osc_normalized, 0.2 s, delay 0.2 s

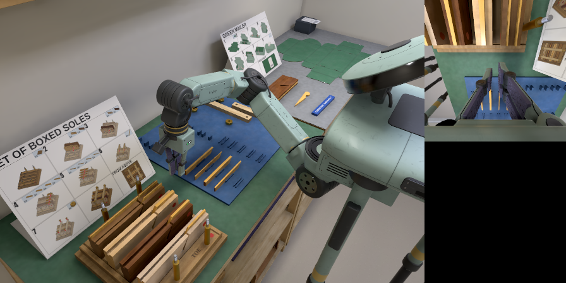R 560 277 159, 0 1 -100, 100 1 0, 12. Base. Camera 92 779 831, 44 -63 -64, -80 -59 3

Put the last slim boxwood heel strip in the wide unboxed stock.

[0.032, -0.274, -0.110, 0.000, 0.000, 0.000, 0.81, 0.000, 0.000, 0.000]
